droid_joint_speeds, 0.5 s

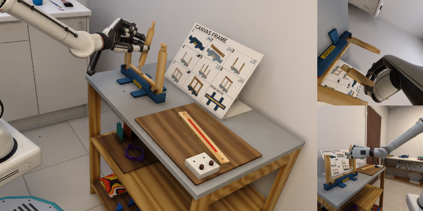R joints 15 -9 136 -15 -42 -46, 666 -133 229, 78 -59 -18, 62 78 13, 21, tips 22 47 175, 33 89 178, 9 89 177, -14 61 79, -31 60 72. Torso joints 374. Base. Camera -251 -862 671, 70 48 -52, 61 -79 10

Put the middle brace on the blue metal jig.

[0.13, 0.43, -0.19, -0.47, -0.72, 0.15, 0.95, 0.000, 0.000, 0.000, 0.000, 0.000, 0.000, 0.000, 0.000, 0.000, 0.000, 0.000, 0.000, 0.000, 0.000, 0.000, 0.000, 0.000, 0.000, 0.000]
